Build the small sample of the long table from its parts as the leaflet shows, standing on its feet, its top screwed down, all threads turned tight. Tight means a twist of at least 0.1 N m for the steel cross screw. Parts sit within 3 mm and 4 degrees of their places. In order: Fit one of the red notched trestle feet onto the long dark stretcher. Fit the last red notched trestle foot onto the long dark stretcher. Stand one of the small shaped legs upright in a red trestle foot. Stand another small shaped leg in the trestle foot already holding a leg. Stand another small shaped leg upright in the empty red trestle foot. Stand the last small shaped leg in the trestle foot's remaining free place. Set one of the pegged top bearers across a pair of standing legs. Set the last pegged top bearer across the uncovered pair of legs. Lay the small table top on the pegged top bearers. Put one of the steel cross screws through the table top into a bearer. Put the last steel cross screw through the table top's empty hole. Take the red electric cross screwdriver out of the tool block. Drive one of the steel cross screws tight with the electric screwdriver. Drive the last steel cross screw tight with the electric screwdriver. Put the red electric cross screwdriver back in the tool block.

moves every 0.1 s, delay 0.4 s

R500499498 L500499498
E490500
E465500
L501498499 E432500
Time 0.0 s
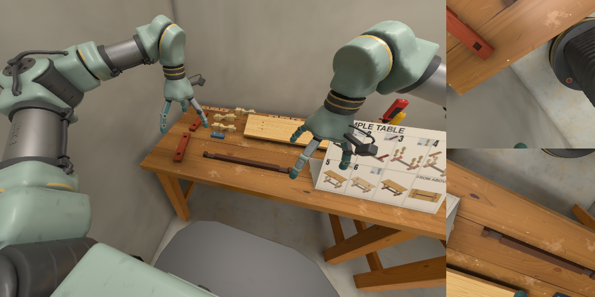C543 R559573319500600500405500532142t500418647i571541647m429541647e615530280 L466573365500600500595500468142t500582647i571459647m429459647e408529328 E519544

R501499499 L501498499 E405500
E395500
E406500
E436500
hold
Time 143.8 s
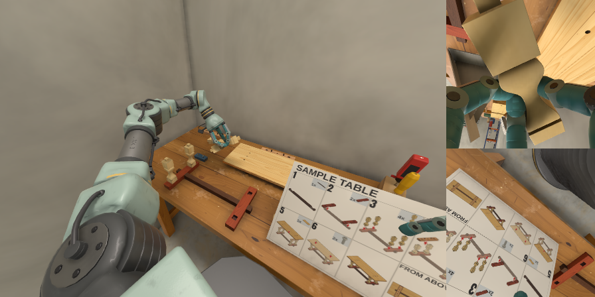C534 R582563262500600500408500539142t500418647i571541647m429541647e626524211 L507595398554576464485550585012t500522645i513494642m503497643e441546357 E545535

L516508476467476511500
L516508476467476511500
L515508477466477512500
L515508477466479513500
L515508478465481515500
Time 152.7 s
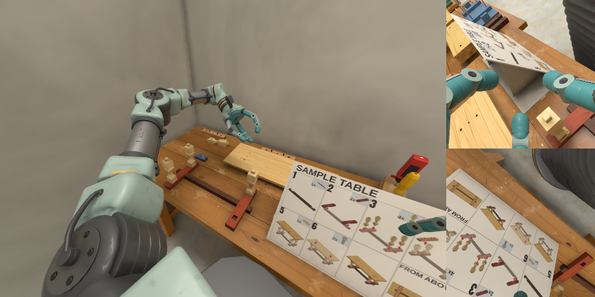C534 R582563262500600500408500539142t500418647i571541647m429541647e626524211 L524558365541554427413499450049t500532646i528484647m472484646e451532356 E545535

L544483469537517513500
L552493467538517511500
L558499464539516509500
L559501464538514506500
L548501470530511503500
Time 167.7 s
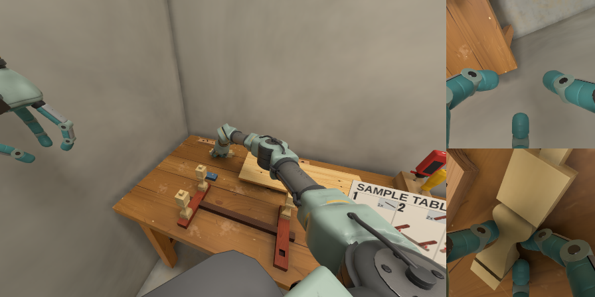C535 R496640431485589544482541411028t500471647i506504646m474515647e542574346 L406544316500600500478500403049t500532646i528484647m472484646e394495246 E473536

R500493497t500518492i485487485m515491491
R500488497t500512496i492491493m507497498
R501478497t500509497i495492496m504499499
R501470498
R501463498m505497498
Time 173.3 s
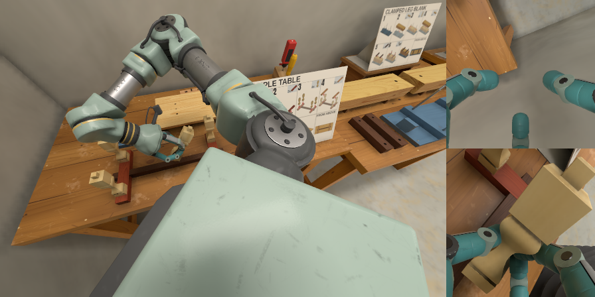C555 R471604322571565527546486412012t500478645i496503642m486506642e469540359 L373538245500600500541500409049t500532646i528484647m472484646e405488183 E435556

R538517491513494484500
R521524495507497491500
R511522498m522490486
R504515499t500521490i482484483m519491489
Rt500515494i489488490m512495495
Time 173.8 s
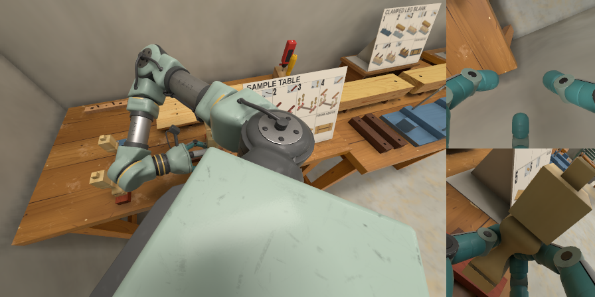C555 R496604317584525549552493415012t500478645i496503642m486506642e457556349 L373538246500600500541500409049t500532646i528484647m472484646e405488183 E435556

R501502499t500510496i494491495m506498498
Rm507498497
hold
hold
hold
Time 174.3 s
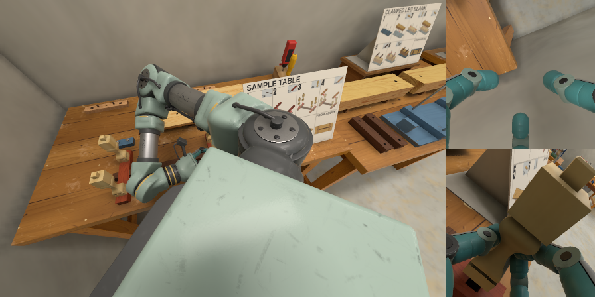C555 R498609317584520550552493415014t500477646i496503643m486507643e456562347 L373538245500600500541500409049t500532646i528484647m472484646e405488183 E435556

hold
R501499501
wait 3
R500502499499501504500
R500504498499502506500
R500503498499502506500
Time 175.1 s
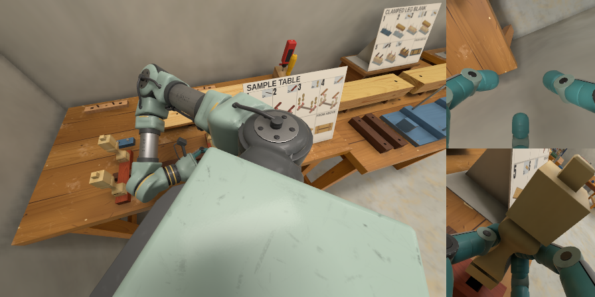C555 R498610317584521550552493415014t500477646i497504643m486507643e456562347 L373538246500600500541500409049t500532646i528484647m472484646e405488183 E435556

hold
R501500499
hold
hold
hold
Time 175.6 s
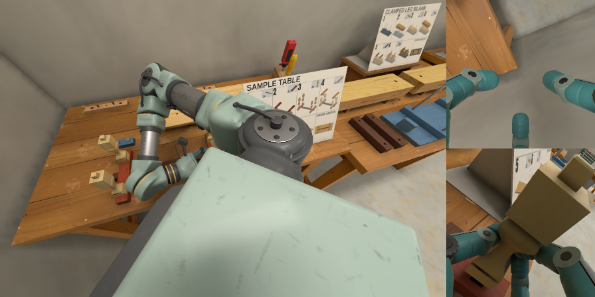C555 R498611316584526548551495414014t500477646i497504643m486507643e457562349 L373538246500600500541500409049t500532646i528484647m472484646e405488183 E435556

R501501499
R501502499
R501503499
R501503499
R501503499
R501503499t500512495i491489492m509496496
R501503500t500515494i488488489m512494494
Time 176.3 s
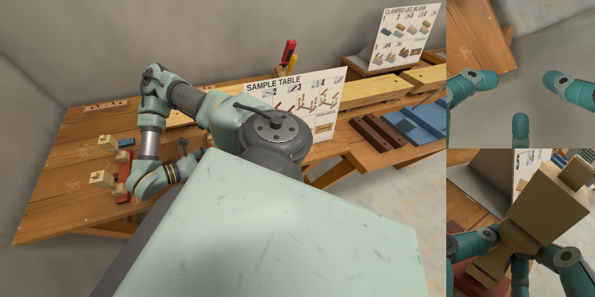C555 R498612316584526548551495414014t500477646i497504643m486507643e457563349 L373538246500600500541500409049t500532646i528484647m472484646e405488183 E435556

R501503500t500518492i486486486m515492491
R501503500t500520490i483485483m518491489
R501504499t500522489i481483480m520489487
Rt500524487i479482477m523488484
hold
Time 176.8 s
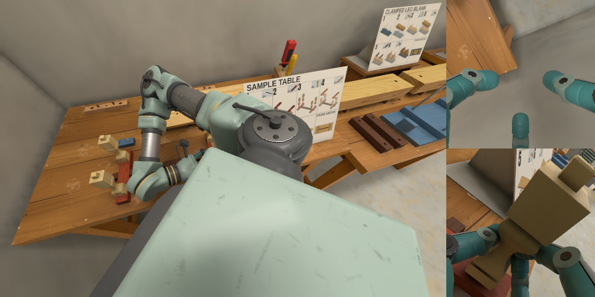C555 R498614316584526548551495414013t500477646i496504643m486507643e457564348 L373538246500600500541500409049t500532646i528484647m472484646e405488183 E435556

Rt500525487i478482477
hold
hold
R501500500
R501501500
R501503500
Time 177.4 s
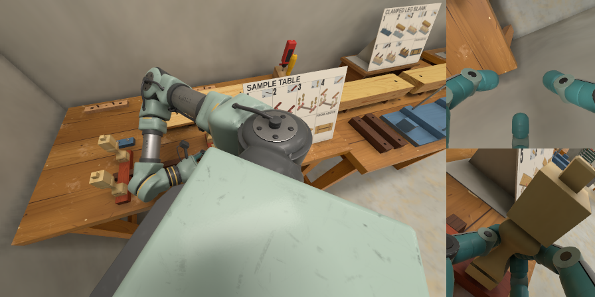C555 R498615316584526548551495414012t500478646i496503643m487506643e457565348 L373538246500600500541500409049t500532646i528484647m472484646e405488183 E435556

R501504499
R501504499
Ri478483477
Rt500517492i488489488m515493491
Rt500502498i511503500m499502500
Rt500492501i527512504m487509504
R501500500t500490501i528512504m486509504
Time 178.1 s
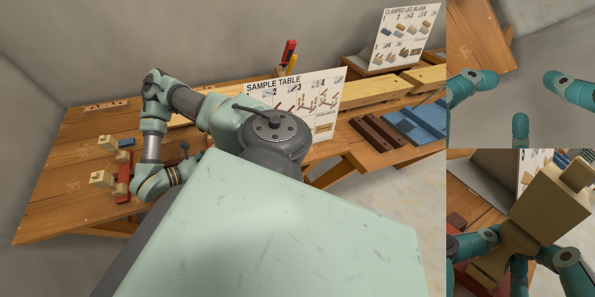C555 R498616316584526548551495414012t500478646i496503643m487506643e457566348 L373538246500600500541500409049t500532646i528484647m472484646e405488183 E435556

Rt500490501i530513503
Rt500496501i517506501
Ri507501500
R501499499t500501500i499498500
R499498498
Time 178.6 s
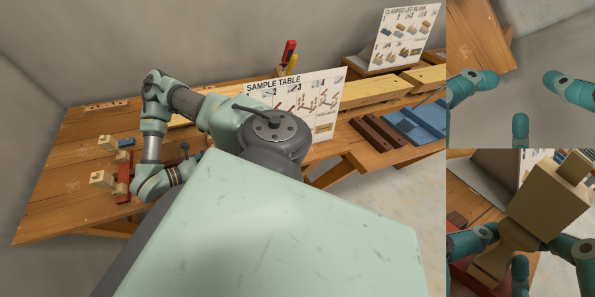C555 R498617316584526548551495414039t500469646i520514646m476514646e457566348 L373538246500600500541500409049t500532646i528484647m472484646e405488183 E435556

R496497496i497499501
R490496493i498499500
R485495491
R482494489
R481493488
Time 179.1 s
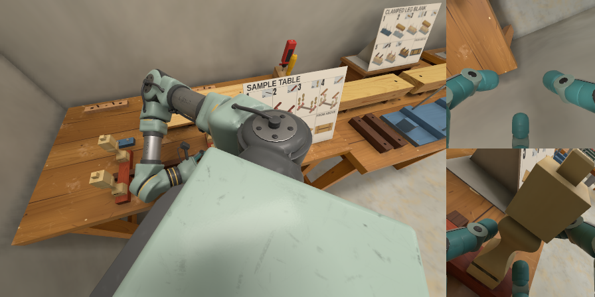C555 R497617316584526548551495414049t500468647i529517646m473515647e457566347 L373538246500600500541500409049t500532646i528484647m472484646e405488183 E435556

R484494490
R489495493
R495497496
hold
hold
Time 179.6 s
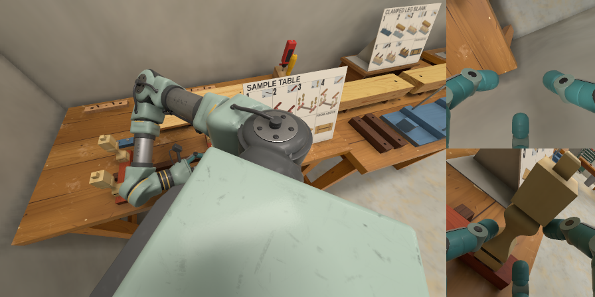C555 R490615312584526548551495414048t500468647i528516646m473515647e452563343 L373538246500600500541500409049t500532646i528484647m472484646e405488183 E435556

hold
R501493499t500493500i506503500m493504500
R501485500
R501470500i505503500
R500456501
R494448503498500501500
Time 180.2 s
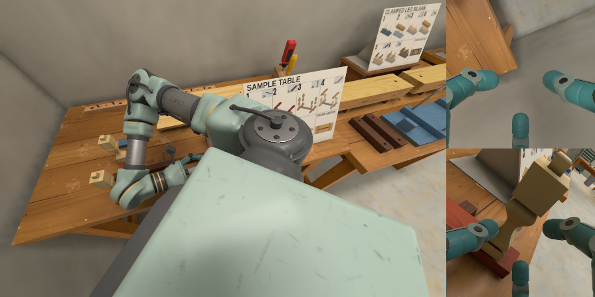C555 R489614311584526548551495414048t500467647i528516646m473516647e451562342 L373538246500600500541500409049t500532646i528484647m472484646e405488183 E435556

R486448507495500503500
R472459513491501505500
R459471520487501508500
R447483526484502511500
R440491530483502513500e516451504
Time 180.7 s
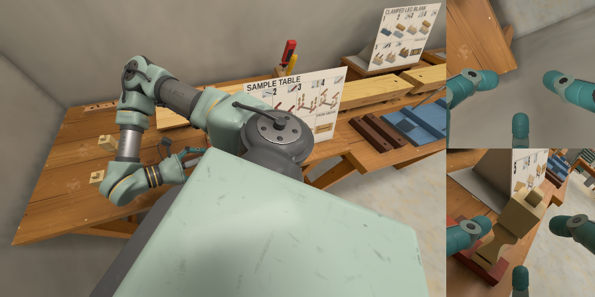C555 R487600312583528548551495414062t500461647i534519646m466519647e452548344 L373538245500600500541500409049t500532646i528484647m472484646e405488183 E435556

R436495532484504516500
R435497533485506517500
R440497531488507518500
R447498528490507517500
R460498521493506513500
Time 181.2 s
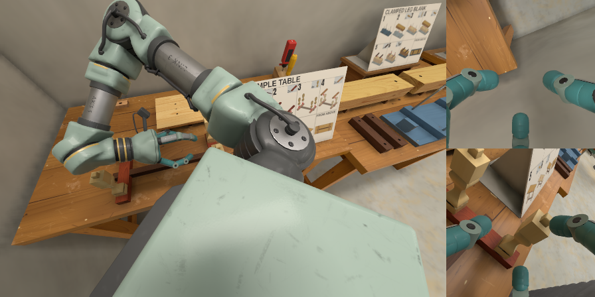C555 R468592320580546538550484415062t500461647i534519646m466519647e457526346 L373538246500600500541500409049t500532646i528484647m472484646e405488183 E435556

R473498514495504509500
R485499507
R494499503499501503500
hold
hold
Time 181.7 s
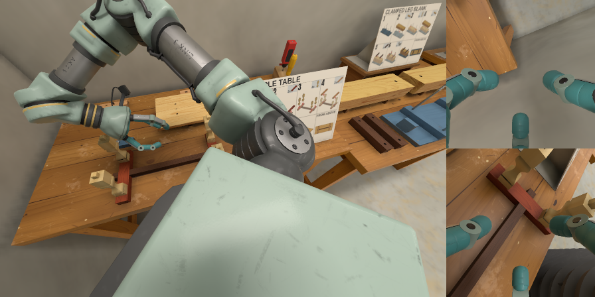C555 R445592331570568521545481413062t500461647i534519646m466519647e461521348 L373538245500600500541500409049t500532646i528484647m472484646e405488183 E435556

hold
B499499501
B495495511
B488487528
B480478545
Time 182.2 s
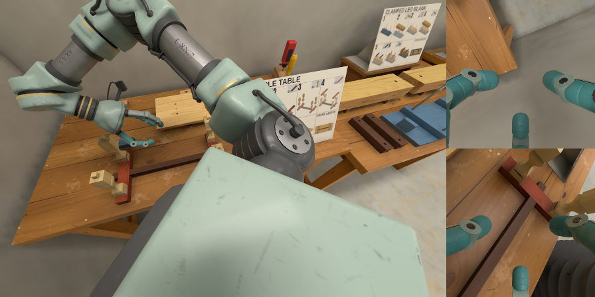C555 R443592332569570520544481412062t500461647i534519646m466519647e461521348 L373538245500600500541500409049t500532646i528484647m472484646e405488183 E435556

B476473554
B476474554
B479478546
B486486530
hold
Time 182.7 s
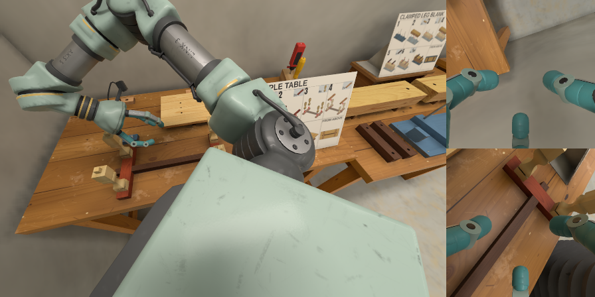C555 R444592332569570520544481412062t500461647i534519646m466519647e463521349 L373538245501600500541500409049t500532646i528484647m472484646e410488181 E435556

hold
hold
hold
hold
hold
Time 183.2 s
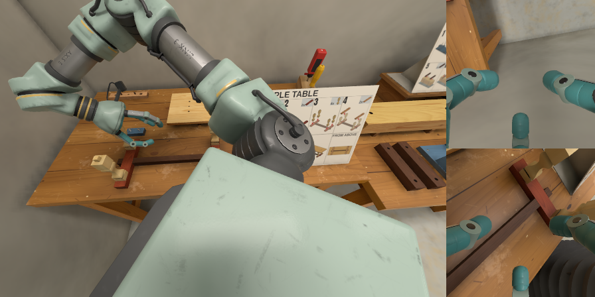C555 R442592332569570520545481413062t500461647i534519646m466519647e460521347 L372538246500600500541500409049t500532646i528484647m472484646e404488183 E435556

hold
hold
hold
hold
hold
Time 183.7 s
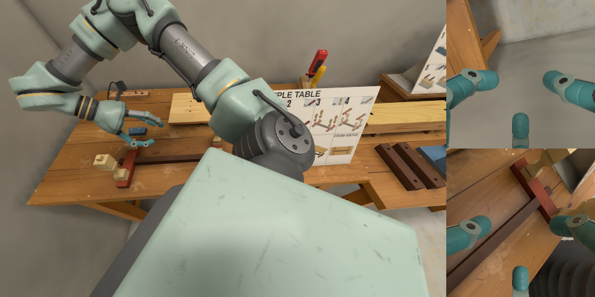C555 R443592332568570520545481412062t500461647i534519646m466519647e461521348 L373537245500600500541500409049t500532646i528484647m472484646e405488183 E435556

hold
R504499505500501501500
R507500512500501502500
R512501525500503504500
R518501537499504507500
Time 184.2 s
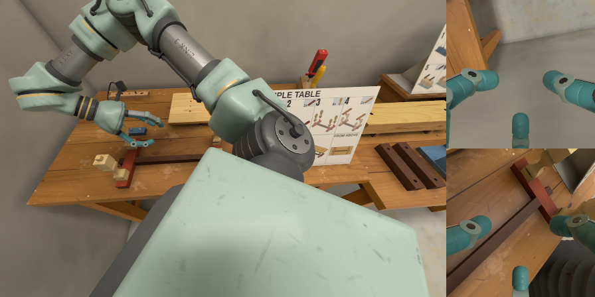C555 R443592332569570520544481412062t500461647i534519646m466519647e462521348 L373538245500600500541500409049t500532646i528484647m472484646e405488183 E435556

R524501550499506509500
R529502560499507511500 L502499500
R531502565499507512500
R532503567499507512500
R532502567499507512500e559510527
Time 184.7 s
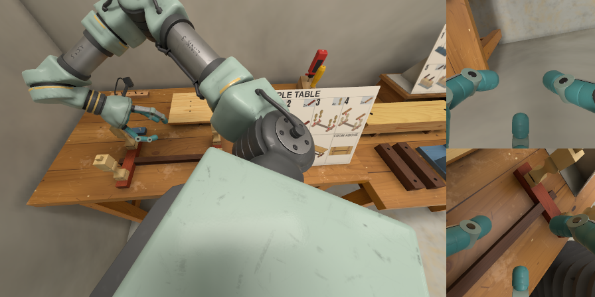C555 R447592341566574517542483411062t500461647i534519646m466519647e471521356 L373538245500600500541500409049t500532646i528484647m472484646e405488183 E435556

R532503567500508512500e558516524
R532503567500508512500e556519520
R532503567500508513500e553521516
R533502568501507514500e550519512
R533502568502507514500e545519509
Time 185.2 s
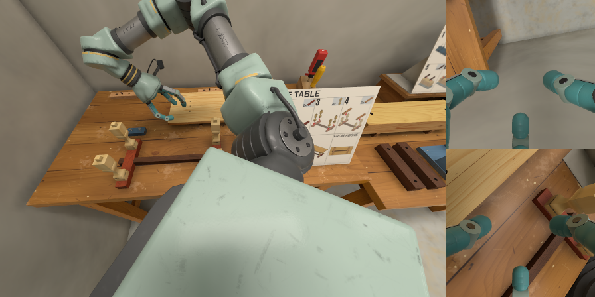C555 R459594369553585508535488407062t500461647i534519646m466519647e496523368 L373538245500600500541500409049t500532646i528484647m472484646e405488183 E435556

R533502567502508515500
R532502566502508516500
R532502567503508517500
R532502567503508517500
R533502567503508517500
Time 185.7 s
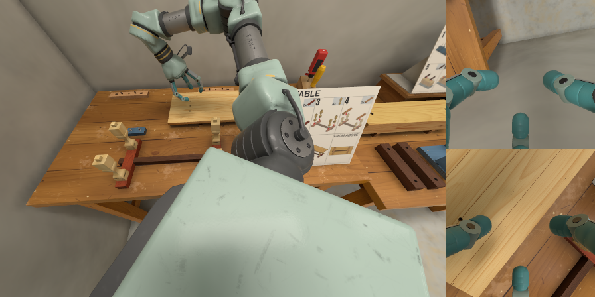C555 R471596397536593504526494404062t500461647i534519646m466519647e517531373 L373538245500600500541500409049t500532646i528484647m472484646e405488183 E435556

R533503565503508516500
R530507561503508515500
R526512554503507514500
R520521541503505511500
R514530527503503507500
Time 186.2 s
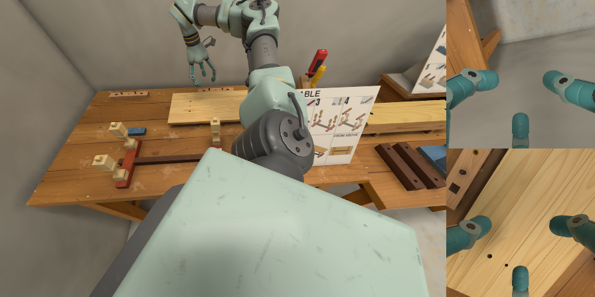C555 R483598424514599503515500401062t500461647i534519646m466519647e527537374 L372538245500600500541500409049t500532646i528484647m472484646e405488183 E435556

R507535514502502504500
R503536505
R501529501
R501521499
R501511498
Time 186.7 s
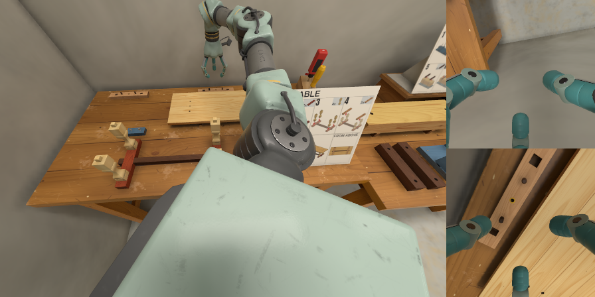C556 R491608441500600504508504400062t500461647i534519646m466519647e522543375 L372538245500600500541500409049t500532646i528484647m472484646e405488182 E435556

hold
hold
hold
hold
hold
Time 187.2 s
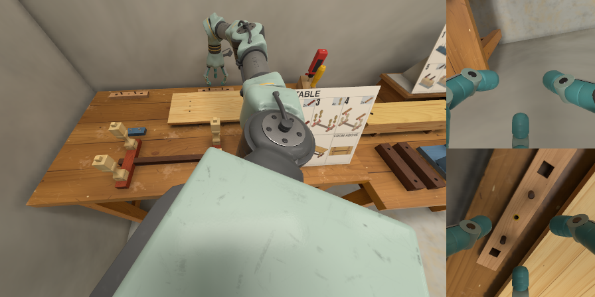C556 R491617442499600505507505400062t500461647i534519646m466519647e521548375 L372538245500600500541500409049t500532646i528484647m472484646e405488182 E435556

hold
R500497496
hold
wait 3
R500506498
R499514498
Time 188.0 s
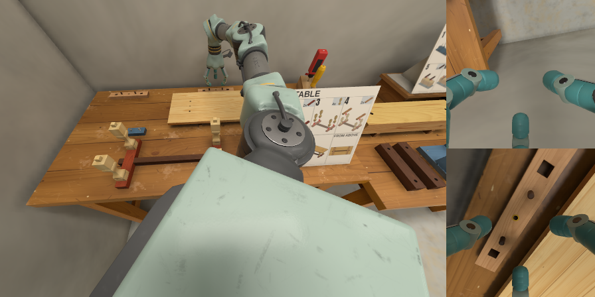C555 R491617441499600505507505400062t500461647i534519646m466519647e521548375 L372538245500600500541500409049t500532646i528484647m472484646e405488182 E435556

R499524498
R500530499
R500531498
R500528498
R500521498
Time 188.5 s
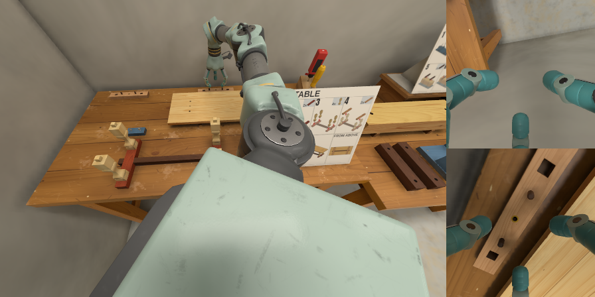C555 R490622441499600505507505400062t500461647i534519646m466519647e520550375 L372538245500600500541500409049t500532646i528484647m472484646e405488183 E435556

R501514497
R500509497t500505500i495500500m505499500
R501503497
Rt500505500m505499500
Rt500505500i501502500m505498500
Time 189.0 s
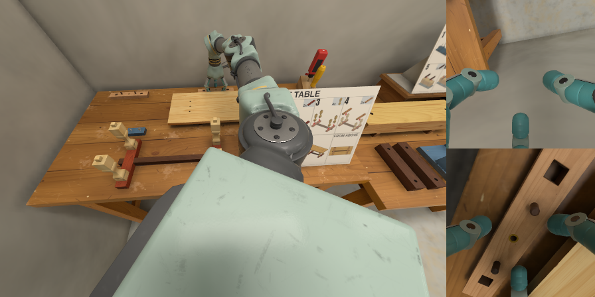C556 R490632442500600505508505400061t500461647i534517646m466518647e515556374 L372538245500600500541500409049t500532646i528484647m472484646e405488182 E435556

Rt500501500m505498500
Rm505498500
Rm505497500
hold
Rm505496500
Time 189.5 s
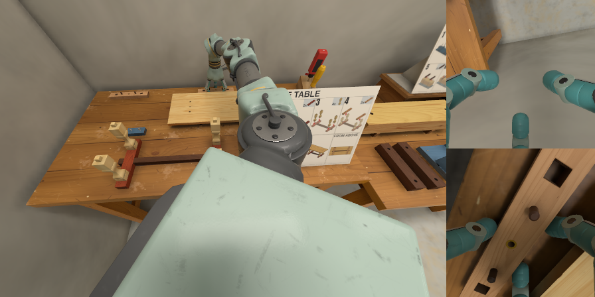C556 R490633442499600505508505400051t500466647i531516646m473516647e515557374 L372538245500600500541500409049t500532646i528484647m472484646e405488182 E435556

Rm505496500
Rm505496500
Rm503497499
Rt500512497i487495497m513491494
Rt500522492i475488490m524484485
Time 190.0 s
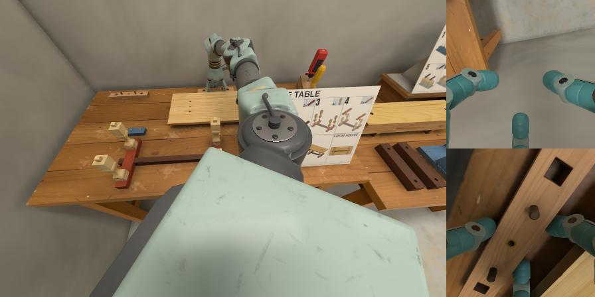C556 R490633442499600505508505400049t500465647i531516646m477515648e515557374 L372538245500600500541500409049t500532646i528484647m472484646e405488182 E435556

Rt500529487i468483483m530480478
Rt500529487i479484488m522479482
R501495497t500532485i490485493m513477487
R501492497t500530487i495483495m506477492
R501484498i496483495m505476492
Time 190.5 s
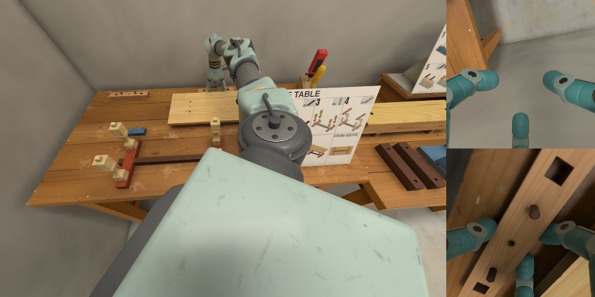C556 R490633442499600505507505400027t500467646i511513640m496513640e515557374 L372538245500600500541500409049t500532646i528484647m472484646e405488182 E435556

R500474498i497482494m504475491
R500466498t500531486i497482494m502475491
R500461497i497482494m501474491
R501464497i498482495m500474492
R501471497i499481495m499473492
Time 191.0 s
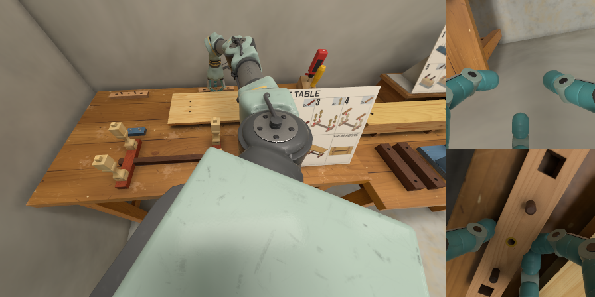C556 R490628442499600505507505400026t500467647i511512641m498513641e517555374 L372538245500600500541500409049t500532646i528484647m472484646e405488182 E435556

R501481497i500481495m498473492
Rt500532485i501481495m497473492
hold
Ri502480495m497474493
hold
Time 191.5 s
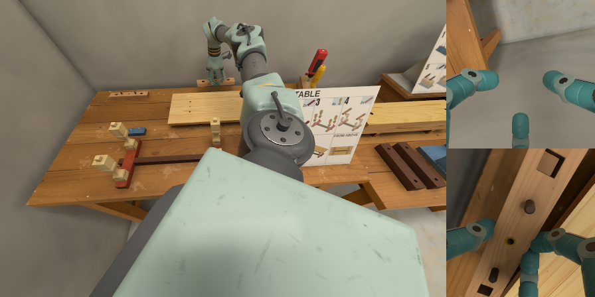C555 R490617442499600505507505400025t500466647i511511641m497512641e520548375 L372538245500600500541500409049t500532646i528484647m472484646e405488183 E435556

hold
Ri503481495m496475494 E508497
E531489
E565477
E597466
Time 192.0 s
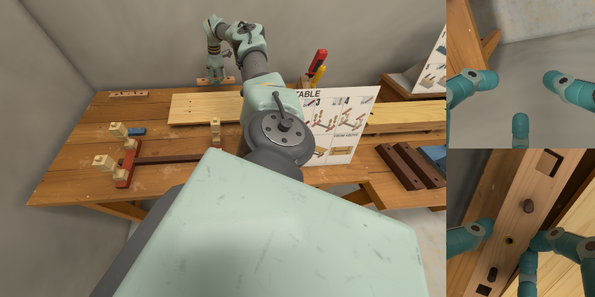C555 R490617441499600505507505400025t500465647i512510642m497511641e521548375 L372538245500600500541500409049t500532646i528484647m472484646e405488183 E436556

E620458
E626456
E615460
E587470
hold
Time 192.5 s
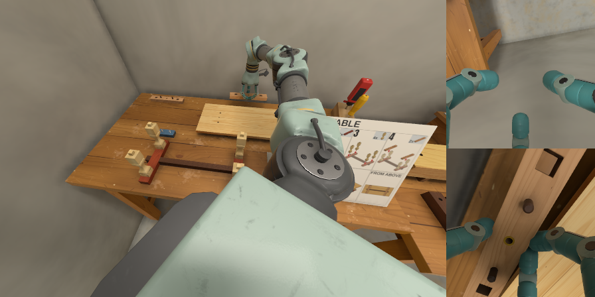C547 R576619425501600505466505406025t500465647i512510642m497511641e577550352 L388540294500600500500500400049t500532646i528484647m472484646e392491224 E460548

R499497498t500534484m495475494
hold
hold
hold
hold
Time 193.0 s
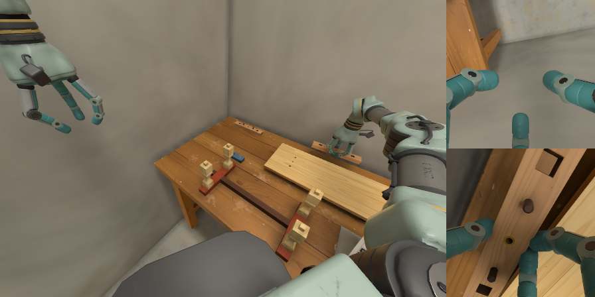C540 R641622384503600504435505425025t500465647i512510642m497511641e615553315 L419543329500600500464500407049t500532646i528484647m472484646e397493262 E481540

hold
R494495499500498500500
R487491500500494500500
R470482503500486500500
R454472506500478500500
R442465508500472500500
R436462509500470500500e493477506
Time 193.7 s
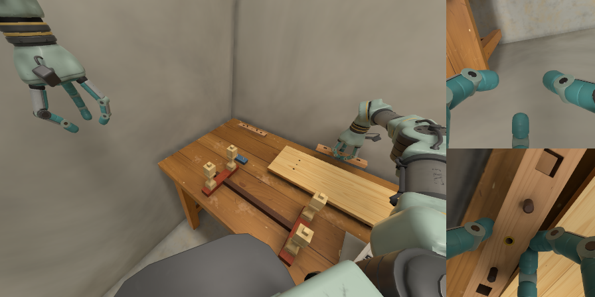C540 R640621383503600504437505423025t500465647i512510642m497511641e616552314 L419543329500600500464500407049t500532646i528484647m472484646e397493262 E481540

R435461510500469500500e488478510
R434461510500469500500e484478513
R435463507500470500500
R434466503500471500500
R433471497500474500500
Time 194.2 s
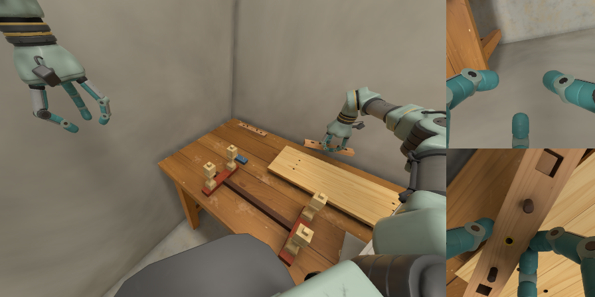C540 R617607387501600505470505405025t500465647i512510642m497511641e616545313 L419543329500600500464500407049t500532646i528484647m472484646e397493263 E481540

R431476490501477500500
R430482483501481500500
R429485479501483500500
R429487477500484501500
R429488475500484501500
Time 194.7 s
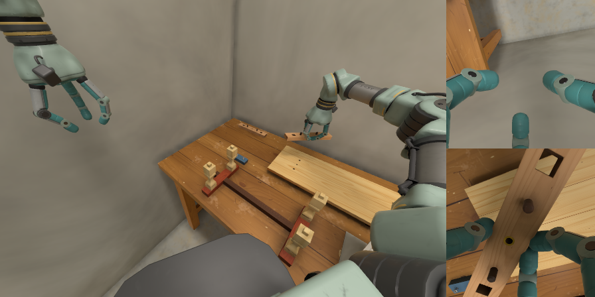C540 R593597388500600505505505400025t500465647i512510642m497511641e612538316 L420543329500600500464500407049t500532646i528484647m472484646e397493262 E481540

R428489475500484500500
R428490475500485500500
R428489475500485500500e471487518
R429489475500485500500
R429488475501484500500
